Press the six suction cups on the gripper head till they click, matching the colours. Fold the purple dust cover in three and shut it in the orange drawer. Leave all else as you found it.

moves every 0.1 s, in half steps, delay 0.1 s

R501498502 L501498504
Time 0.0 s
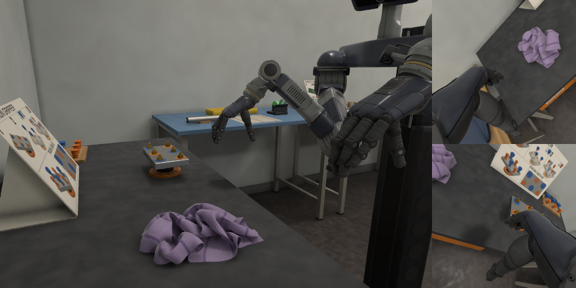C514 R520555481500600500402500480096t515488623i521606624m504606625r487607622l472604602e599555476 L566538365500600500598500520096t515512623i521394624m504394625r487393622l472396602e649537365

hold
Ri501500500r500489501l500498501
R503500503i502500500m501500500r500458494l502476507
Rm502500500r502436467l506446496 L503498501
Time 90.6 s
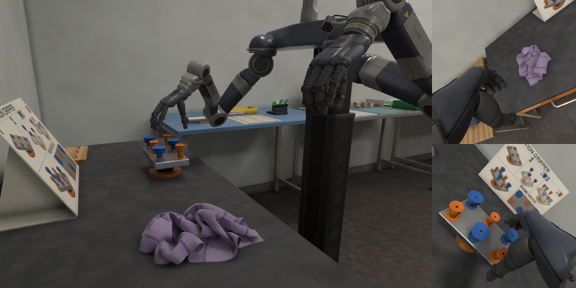C514 R468551513492600495422491438096t515487623i521606624m504606625r488607622l472604602e504552592 L563519399500600500588500548056t515489624i521418625m504418625r488417622l473415609e640518426

B466564491
B467563492
L501498502 B467562492
B468561492
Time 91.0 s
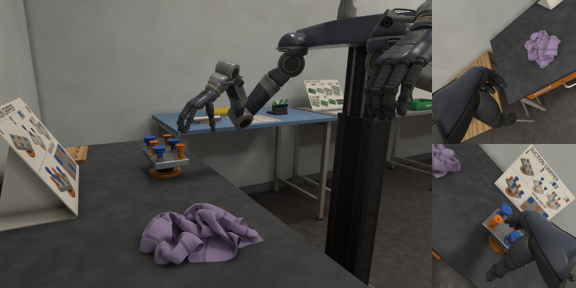C514 R494551498492600496421491440096t515487623i521606624m504606625r488607622l472604602e531552577 L586519382500600500589500545056t515489624i521418625m504418625r488417622l473415609e663518407

B470558492
B471555492
B472553492
B474550493
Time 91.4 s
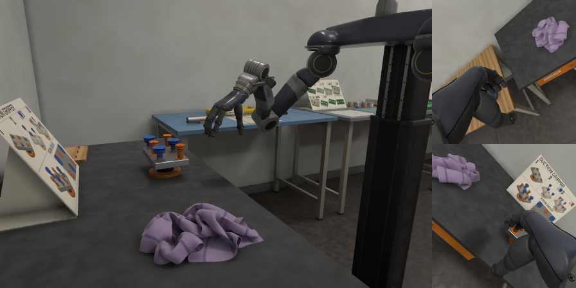C514 R516551485491600496419491442096t515487623i521606624m504606625r488607622l472604602e556552563 L605519366500600501590500543056t515489624i521418625m504418625r488417622l473415609e684518389

B476545494
B478541495
B480537495
B483532495
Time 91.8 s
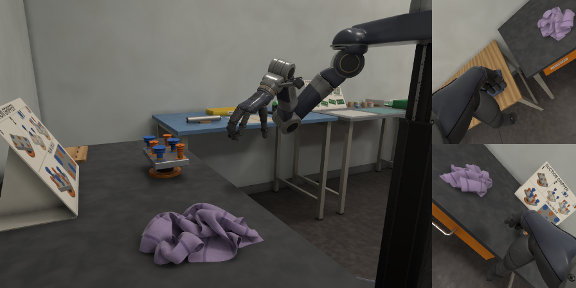C514 R534551474491600496418491443096t515487623i521606624m504606625r488607622l472604602e576552551 L621519354500600500591500541056t515489624i521418625m504418625r488417622l473415609e700518375

B486527496
B488523497
B491518498
R501500504 B494512498
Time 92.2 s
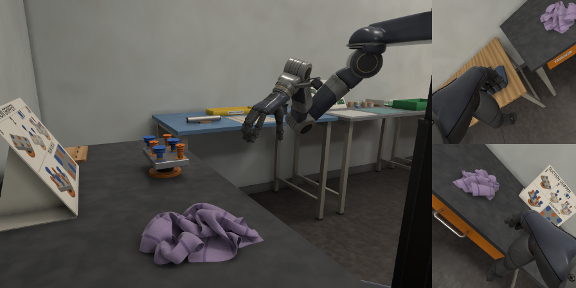C514 R543551468491600496417491444096t515487623i521606624m504606625r488607622l472604602e588552543 L629519347500600500591500540056t515489624i521418625m504418625r488417622l473415609e710518365

B496506499
hold
hold
hold
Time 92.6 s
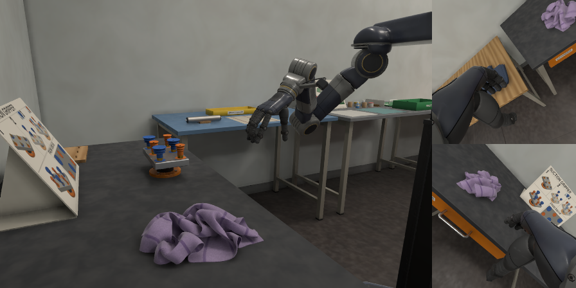C514 R546551467491600496417491445096t515487623i521606624m504606625r488607622l472604602e591552541 L631519345500600500592500540056t515489624i521418625m504418625r488417622l473415609e713518363

hold
hold
hold
hold
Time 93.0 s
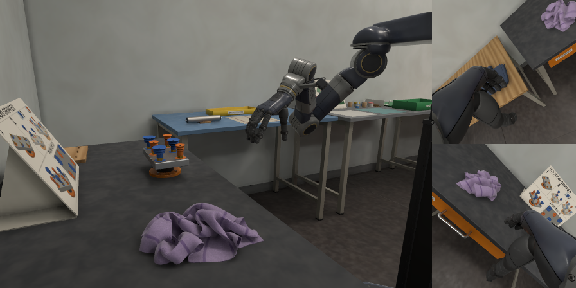C514 R546551467491600496417491445096t515487623i521606624m504606625r488607622l472604602e591552541 L631519345500600500592500540056t515489624i521418625m504418625r488417622l473415609e713518363

hold
R503512490t500503501i500497501m500496500r500496500l500498501 L496500506t500496500i500503500m500503500r500503500l500504500
R506526475t500512501i500489501m500488500r500488500l500492505 L486506509500502500500t500495500i500505500m500505500r500505500l500505500
R509530471499502503500i500489501m500488500 L459524521500506500500t500495500i500505500m500505500r500505500l500505500
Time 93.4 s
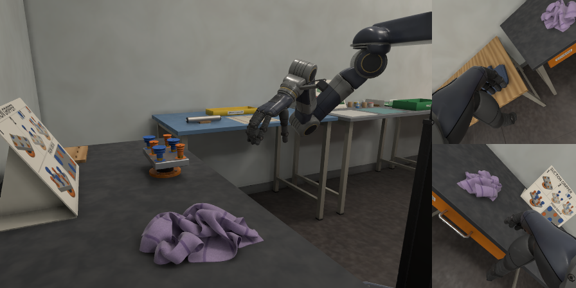C514 R546553465492600496417491445096t515489623i521604625m504604625r488605622l472603603e592552541 L630519346500600500592500540053t515487624i521419625m504419625r488419622l473417609e713518363

R506526475498504505500t500512500i500488500m500488500r500489500 L429542532500508500500t500496500i500502500m500501500
R506526476495504504500t500511500i500489500m500488500r500488500l500494503 L413548542500510500500t501486498i500507499m500503499r500502500
R506526476495502504500t500513500i500488500m500488500r500488500l500493503 L409548544498510501500t500496500i500503500m500502500e442514487
R506526476498502505500t500514500i500488500m500488500r500488500l500492502 L411548543498510501500t501487498i500508499m500506499e443512489
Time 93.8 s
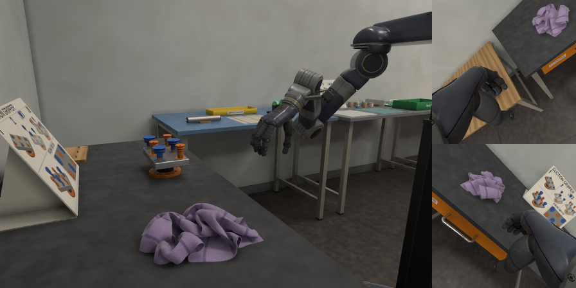C514 R547559458489599494416488447068t515505624i521588626m504588625r488589622l472594607e595555538 L614529353501600501594499534038t516477624i521425625m504423625r488423622l473421609e704522361

R508526476498504505500t500512500i500489500m500488500r500488500l500489501 L415548542499510503500t499507501i500497501m500500501e440514492
R508526476497504503500t500510500i500488500m500488500r500488500l500488500 L415548542501510502500m500499500
R506526475497504503500t500501500i500498500m499500500r500494500l500489500 L413548542501510502500
R506526475496504506500t501512498i500493499m500497499r500495500l500491500 L413548542498510501500
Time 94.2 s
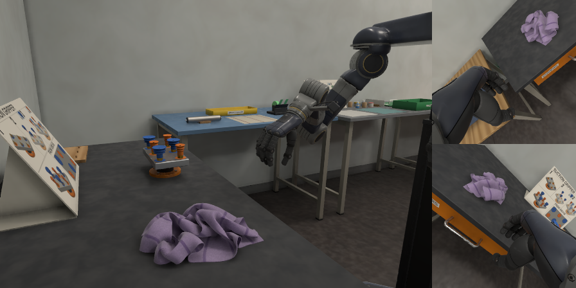C514 R548565453486599493415484449039t515519624i521573626m504573625r488574622l472580609e598558535 L595539361501600501596499526041t515481624i521424626m504424625r488423622l473421609e690524359

R506526476496502506500t500502500i500497500m500497500 L413548542498510501500
R508526476498502505500t500503500m500495500 L413548542499510503500e431508508
R508526476497504503500t500505500i500496500m500498500 L413548540499510503500e432506512
R508526476495504504500t501520495i500489497m500496498 L414548540501510502500e427506516
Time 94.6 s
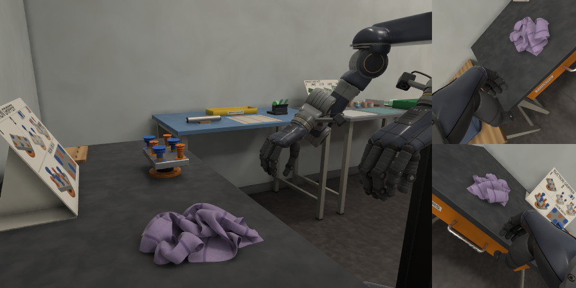C514 R549571447482598491415480452032t515523624i521570625m504571625r488571622l472573609e600560533 L575551370501600500598499519044t515483625i521424626m504424625r488423622l473421609e674527360

R506526476496502506500t500499500i500501500m500500501 L414548540501510502500e427506520
R505526479498504505500m500500501 L413548540499510503500
R505528479498504505500m500502501 L416548539499510503500
R506540475496504506500 L429540534498508501500
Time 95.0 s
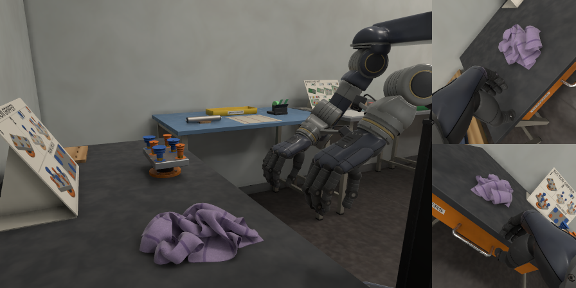C514 R550577441478597489414476455029t515526624i521569625m504570626r488571622l472573609e603562530 L556562379501600500599499511044t515483625i521424626m504424625r488423622l473421609e658528364

R504552469494506506500e511506490 L448528525498506501500
R500572466493508511500e514508486 L471514513
R497590467494508513500e517510483
R493586475
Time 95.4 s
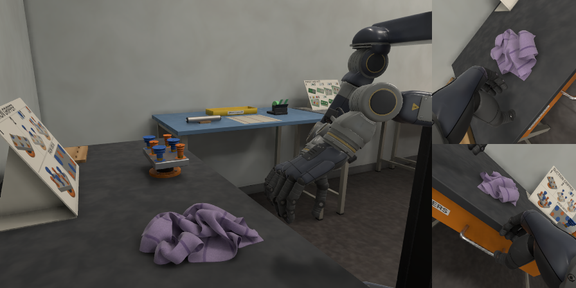C514 R550591434472595487414469460032t515523624i521570625m504571625r488571622l472573609e606564528 L546568383501600499600499507044t515483625i521424626m504424625r488423622l473421609e648528369

R488572485498502505500 L504498501501500502500
R485556493 L503498501
R483546495
R480534497
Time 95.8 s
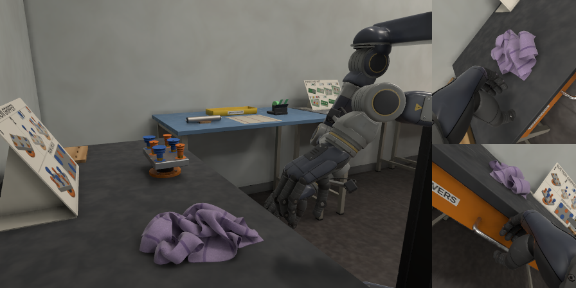C514 R548605430468594486415465462030t515523624i521570625m504566625r488571622l472573609e608565525 L547567383500600500600500507044t515483625i521424626m504424625r488423622l473421609e648528369

R480526499m500506501
R481514501m500508501
R489500500m499508501
Rt500503500i500496500m500499501r500495500l500496500
